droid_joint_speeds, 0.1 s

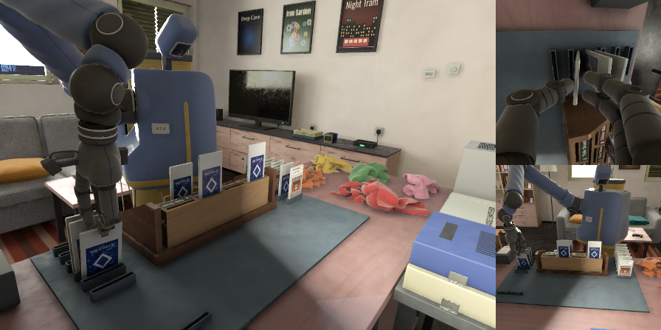R joints 134 26 -140 98 -70 44 -53, 747 -258 154, -21 -7 -97, -92 -33 23, 12, tips 0 -18 177, 15 17 178, -15 17 178. Torso joints 469. Base. Camera 1341 -219 436, -87 40 -28, 41 91 4

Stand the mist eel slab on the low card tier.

[-0.05, 0.02, 0.01, 0.03, 0.03, -0.06, 0.04, 0.92, 0.000, 0.000, 0.000, 0.000, 0.000, 0.000, 0.000, 0.000, 0.000, 0.000, 0.000, 0.000, 0.00]
